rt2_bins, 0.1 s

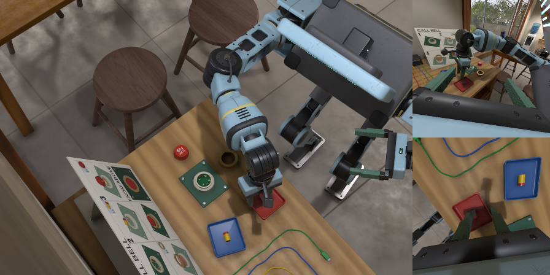R 599 19 872, 9 11 -99, 90 -44 3, 43. L 395 165 1054, 45 -87 -19, -89 -44 -10, 110. Base. Camera 1127 283 2481, -32 -28 -90, -64 77 -1

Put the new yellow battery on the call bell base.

0 147 126 130 142 121 122 139 128 128 128 128 128 128 0 128 128 128
